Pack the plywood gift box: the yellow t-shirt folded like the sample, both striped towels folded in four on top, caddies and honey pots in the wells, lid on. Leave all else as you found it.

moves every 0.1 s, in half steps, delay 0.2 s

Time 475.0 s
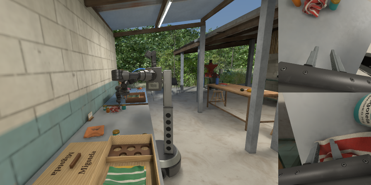C511 R418652740500600500518500402030e467551757 L452598641490591541597500524034e449518555

hold
hold
hold
R502506500500500500494
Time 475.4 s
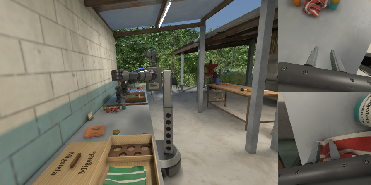C511 R418652740500600500518500402024e467551758 L452598641490591541597500524034e449518555

hold
hold
hold
R500506500500500498494
hold
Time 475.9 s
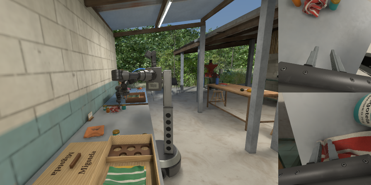C511 R418652740499600500518500402018e467551758 L452597641490591541597500524034e449518555

hold
hold
R502506500500500500496
hold
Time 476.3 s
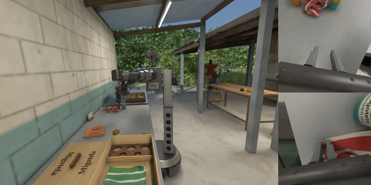C511 R418652740500600500518500402012e467551757 L452597641490591541597500524034e449518555

hold
hold
R502506500498500500495
hold
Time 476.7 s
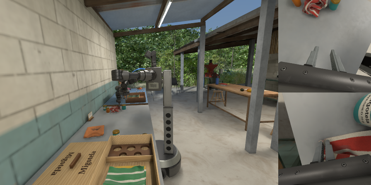C511 R418652740500600500518500402007e467551757 L452597641490591541597500524034e449518555

hold
hold
hold
hold
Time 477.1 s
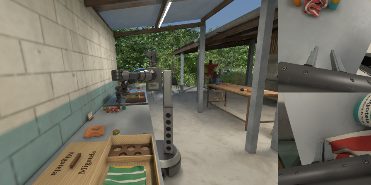C511 R418652740499600500518500402003e467551758 L452597641490591541597500524034e449518555

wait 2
R500490500500498498500
R498472498500496498500
R495444493502492500500
R495424489502490500500
R493412485502486504500
R494414483499482506500
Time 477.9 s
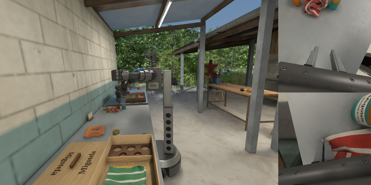C511 R417645739500600500522500402003e466545760 L451598641490591541597500524034e449518555

R492416481499478508500
R490418479501478510500e498436516
R490416477501478512500
R492416475501478512500
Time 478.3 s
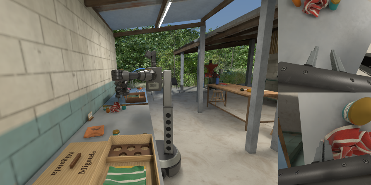C511 R416629736495600500533502406003e466533764 L451598641490591541597500524034e449518555

R492416477499478510500
R492416477501478510500
R490416477501478512500
R490416475501476512500
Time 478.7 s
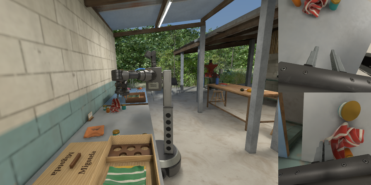C511 R414613731488599499546505412003e467522767 L451597641490591541597500524034e449518555

R490416475499476512500e510440505
R492416477499478510500
R494414479501478512500 L500498496504500500500
R498414482501478512500 L501498492506502501500
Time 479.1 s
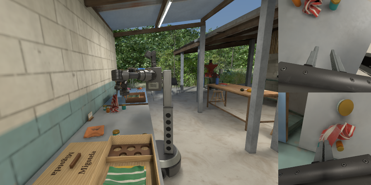C511 R412596726480598497559510420003e469511768 L451598641490591541597500524034e449518555

R499414486503478514500 L501496486506502501500
R499412486503478514500 L501496486506502503500
R499412486503478514500 L499496486508502503500
R499414486501478512500 L499496488508502503500
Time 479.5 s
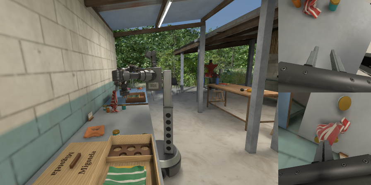C511 R412580723472596495569516429003e472501770 L451597639490589544597500523034e452520549

R499412486501478512500e524444504 L499496488508502501500
R499412486503480512500 L501496488508502501500
R501412486503480514500 L501496486508502501500
R501414486503478514500 L501496486506502503500
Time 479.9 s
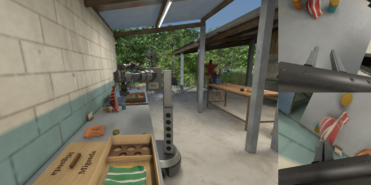C511 R411563720465593491577523440003e477490771 L451596637489587548598500522034e457522543

R501412486501478514500 L499496486506502503500
R499412488501478512500 L499496488506502501500
R499414486503478512500 L499496486508502501500
R500416482503478512500 L500496484508502501500
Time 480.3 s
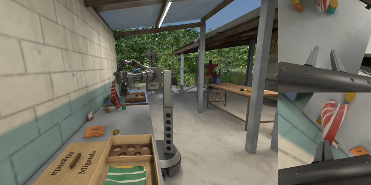C511 R412548718458590488581531450003e480484772 L451596634489585552598500521034e461523538

R503424468503480512500e521460488 L496494476512502503500
R506438454501480508500e514464477 L493490467516502503500
R508456436501482506500e501470464 L488488455520502504500
R509466425502482502500 L485486446522504504500
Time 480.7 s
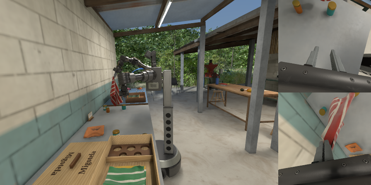C511 R412532714453587483585538463003e485477771 L451595631489582557598500520034e467525532

R512472417504482502500 L483484442524504504500
R514476417502482500500 L483484444526504504500
R520480419502482500500 L483482450524502504500
R527484424500482498500 L482482458522502504500
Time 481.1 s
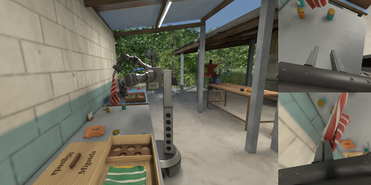C511 R414523698454586478588541475003e484471760 L448592620488571569599500517034e488528518

R532490435498482496500 L485484470518500504500
R531496447496484496500 L488488481514500503500
R526500462498488496500 L491490491510500501500
R521502474498492496500 L492492495508500501500
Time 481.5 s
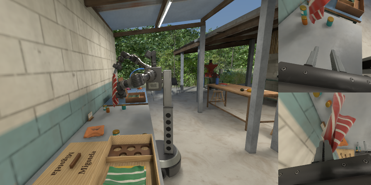C511 R419521684458586473591540486003e483469753 L445589613487561579599500516034e498529515

R511500487
hold
hold
L500500502
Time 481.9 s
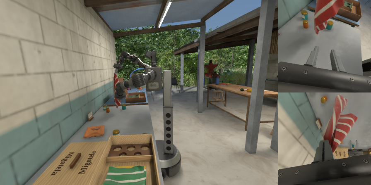C511 R422521679461587470592538490003e482469751 L444587611487557581599500516034e499529514

hold
hold
hold
hold
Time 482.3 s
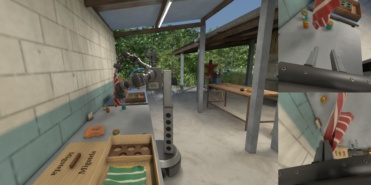C511 R422521679461587470592538490003e482469751 L443587612487557581599500516034e498529514

hold
hold
B497500500
B486500500
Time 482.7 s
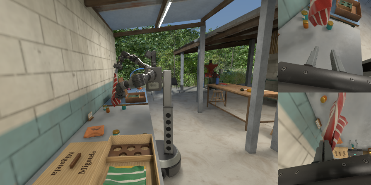C511 R422521679461587470592538490003e482469751 L444587612487557581599500516034e498529514

L504498500 B470500499
B455500499
B447500499
B447500499
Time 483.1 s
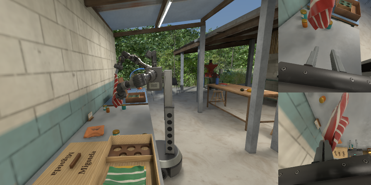C511 R428522678462587470592537490003e493469749 L450588610488557581599499516034e509529512

B453500499
B464500499
B481500499
hold
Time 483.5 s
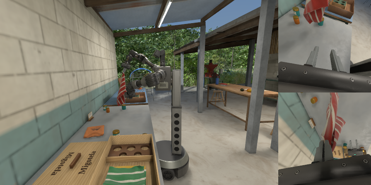C511 R453520673460587470592538489003e513469745 L474587606487557581599501516034e528529508

hold
hold
hold
hold
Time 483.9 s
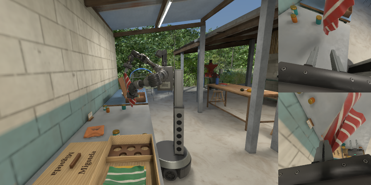C511 R453521674461587470592537489003e514469745 L475588606487557581599500516034e529529508

hold
hold
hold
hold
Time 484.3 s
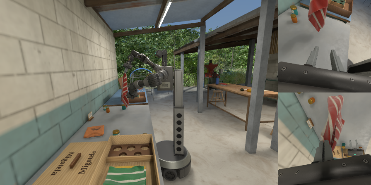C511 R454521673461587470592538489003e514469745 L475587606487557581599500516034e529529508

hold
hold
hold
hold
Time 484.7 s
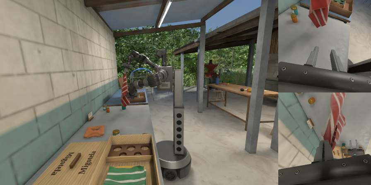C511 R454521673461587470592538489003e514469745 L475587606487557581599500516034e529529508

hold
hold
hold
hold
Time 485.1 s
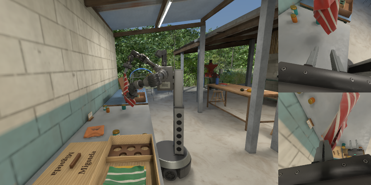C511 R454521673461587470592538489003e514469745 L475587606487557581599500516034e529529508

hold
hold
hold
hold
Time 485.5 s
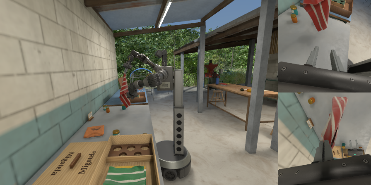C511 R454521673461587470592538489003e514469745 L475587606487557581599500516034e529529508

hold
hold
hold
hold
